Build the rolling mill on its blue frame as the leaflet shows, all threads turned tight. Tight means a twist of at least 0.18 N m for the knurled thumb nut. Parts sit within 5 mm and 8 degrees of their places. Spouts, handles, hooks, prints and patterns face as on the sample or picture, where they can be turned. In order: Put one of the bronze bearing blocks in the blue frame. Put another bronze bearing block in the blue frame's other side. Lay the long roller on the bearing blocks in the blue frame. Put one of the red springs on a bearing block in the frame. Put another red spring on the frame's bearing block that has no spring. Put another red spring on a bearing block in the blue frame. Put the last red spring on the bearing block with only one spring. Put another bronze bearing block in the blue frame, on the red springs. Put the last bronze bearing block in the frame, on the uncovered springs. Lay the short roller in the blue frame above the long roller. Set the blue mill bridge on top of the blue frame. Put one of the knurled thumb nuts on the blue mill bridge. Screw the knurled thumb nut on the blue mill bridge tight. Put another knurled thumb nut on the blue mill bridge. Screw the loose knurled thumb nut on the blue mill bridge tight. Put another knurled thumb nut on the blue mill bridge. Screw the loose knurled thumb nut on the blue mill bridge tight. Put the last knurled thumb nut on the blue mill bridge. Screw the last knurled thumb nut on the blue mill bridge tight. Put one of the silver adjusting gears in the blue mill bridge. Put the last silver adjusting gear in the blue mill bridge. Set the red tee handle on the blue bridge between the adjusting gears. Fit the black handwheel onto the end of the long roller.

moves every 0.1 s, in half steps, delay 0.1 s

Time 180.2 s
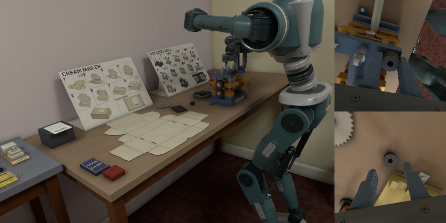C520 R601602702500600500600500493041e662522666 L591573597499600501575501434025e529506557

L502502500500452500510
L502502500500402500509e502486500
L500500500500380500500
L500498500500378500500
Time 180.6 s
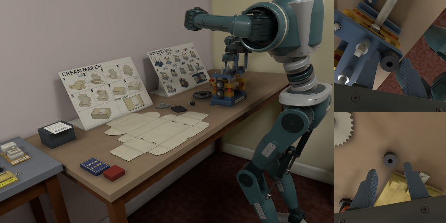C520 R601602702500600500600500493041e662522666 L592573597499600500597501474034e530505557

L498500500500380500500
L500500500500378500500
L500500500500380500500
L500500500500380500500
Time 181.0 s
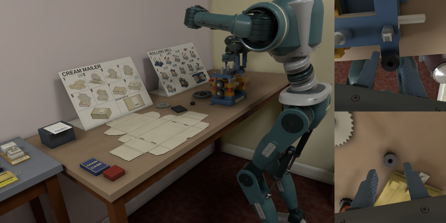C520 R601602702500600500600500493041e662522666 L591573597500600500575500567034e530502557

L500500500500380502500e504480499
L500498500500380502500
L500498500500380500500
L500500500502378500500
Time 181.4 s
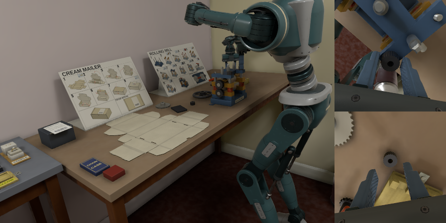C520 R601602702500600500600500493041e662522666 L591573597499600500496500600034e531499557

L500500500502378500500e508478499
L500500500500380500500
L500500500500380500500
L500500500500380500500
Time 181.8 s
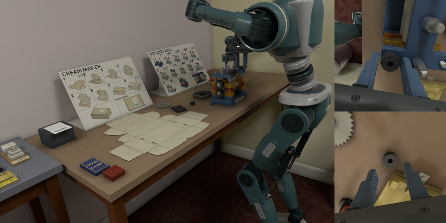C520 R601602702500600500600500493041e662522666 L591573597500600501420499560034e532495557

L500500500500380500500
L500500500500378500500
L500500500500378500500e514472500
L500500500500380500500
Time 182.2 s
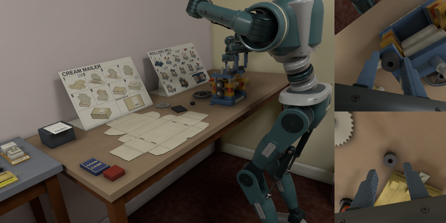C520 R601602702500600500600500493041e662522666 L591573597500600501401500487034e534492557

L500498500500380500500
L500500500500380500500
L500500500500378502500
L500500500500396502466
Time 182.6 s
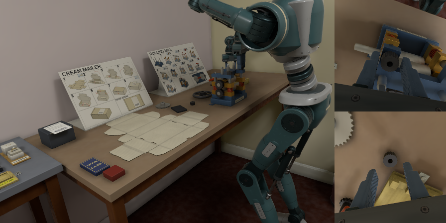C520 R601602702500600500600500493041e662522666 L591573597499600501457501410034e538484557

L500500500500478500500
L500500500500568498500
L500500498498614498500
L500500500498622500500e484524500
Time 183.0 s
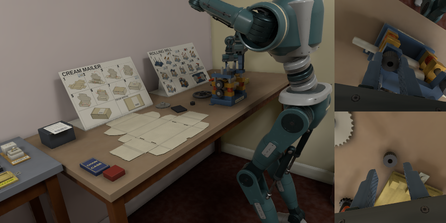C520 R601602702500600500600500493041e662522666 L591573597499600501444500417025e538485557

L500500500500624500500
L500500500500624500500
L500500500498624500500
L500500500498624500500
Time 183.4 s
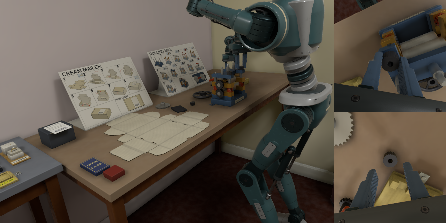C520 R601602702500600500600500493041e662522666 L591573597499600501400499503025e534492557

L500500500498624500500e492518501
L500500500498622500500
L500500500498622500500
L500500500498622500500
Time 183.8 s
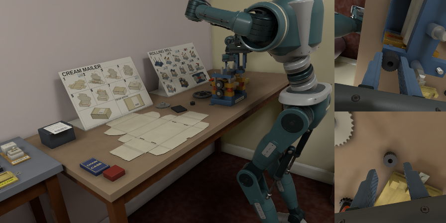C520 R601602702500600500600500493041e662522666 L591573597500600501432499573025e532495557

L502500500498624500500
L502500500500622500500e498512502
L502500498500624500500
L502500498498624500500
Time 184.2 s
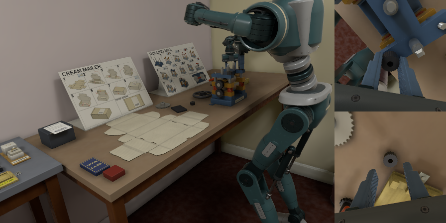C520 R601602702500600500600500493041e662522666 L591573597500600501514499599025e531499557

L502500498500624500500
L502500498500622500500
L502500498500622500500
L502500498500624500500e500504500
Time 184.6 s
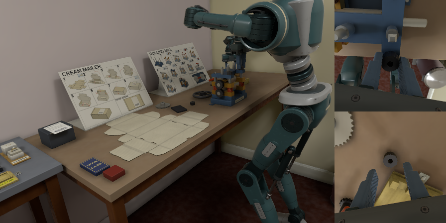C520 R601602702500600500600500493041e662522666 L591573597500600501591500541025e529504557

L502500498500624500500
L502500498500622500500
L500500498500622500500
L500500498500614500500
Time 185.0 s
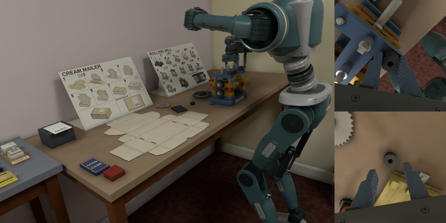C520 R601602702500600500600500493041e662522666 L591573597500600501589501454025e529506557

L500500498500574500500
hold
hold
L500500498500500500500
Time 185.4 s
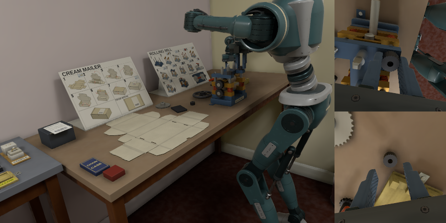C520 R601602702500600500600500493041e662522666 L591573597500600500569501427025e529507557

hold
L500500498500492500510
L500500498500450500508
L500500500500404502500
L500500500500380502500e504484501
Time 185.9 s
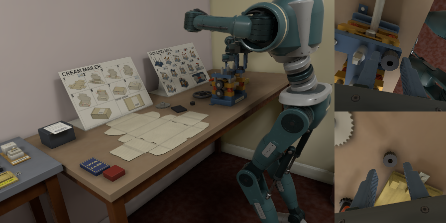C520 R601602702500600500600500493041e662522666 L591573597499600500589501455033e529506557

L500500500500378500500
L500500500502376500500
L500500500500376500500
L500500500500376500500e504484499
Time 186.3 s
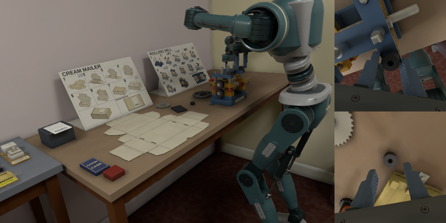C520 R601602702500600500600500493041e662522666 L591573597499600500591501542033e530504557

L500500502500378500500
L500500500500378500500
L500500500502376500500
L500500500502378500500
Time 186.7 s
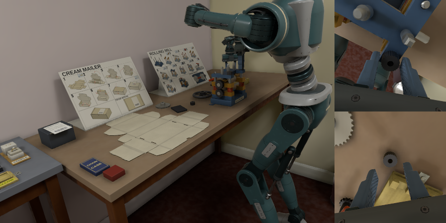C520 R601602702500600500600500493041e662522666 L591573597500600500535500594033e531501557

L500500500500376500500e508478501
L500500500500376500500
L500500500500376500500
L500500500500378500500
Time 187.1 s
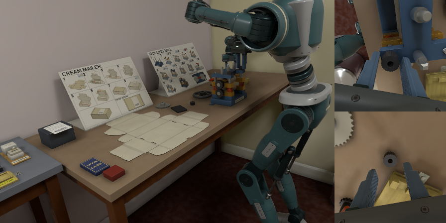C520 R601602702500600500600500493041e662522666 L591573597500600501448499585033e532497557

L500500500500378500500
L500500500500378500500
L500500500500378500500
L500500500500376500500e514472500
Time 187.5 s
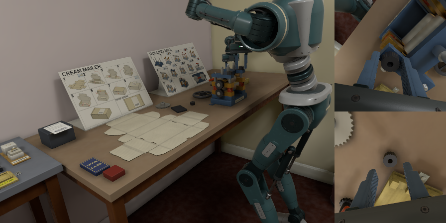C520 R601602702500600500600500493041e662522666 L591573597500600501400500501033e533493557

L500498500500376500500
L500500500500376502500
L500500500500376500500
L500500500500378500500
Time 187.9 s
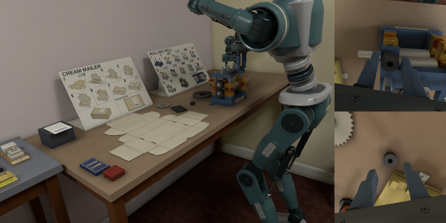C520 R601602702500600500600500493041e662522666 L591573597499600501437500422033e537487557

L500500500500394500467
L500500500500478500500
L500500500500568500500
L500500498500614500500
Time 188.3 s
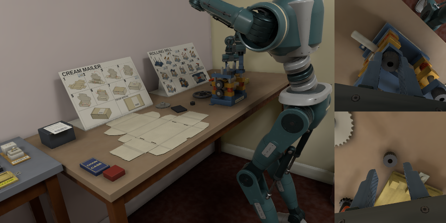C520 R601602702500600500600500493041e662522666 L591573597499600501453501412025e537486557

L500500500500622500500
L500500500500622500500
L500500500500622500500e490520501
L500500500498624500500
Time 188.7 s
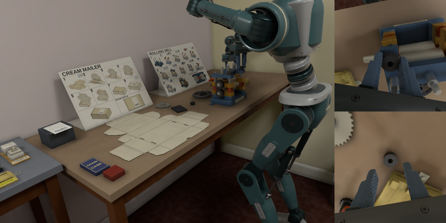C520 R601602702500600500600500493041e662522666 L591573597500600501402500481025e534492557

L500500500498624500500
L500500500500624500500
L500500500500622500500
L500500500498622500500
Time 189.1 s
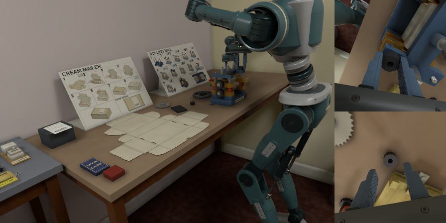C520 R601602702500600500600500493041e662522666 L591573597500600501424499565025e532497557

L500500500500622500500e496514501
L500500500500622500500
L500500498500624500500
L502500498500624500500
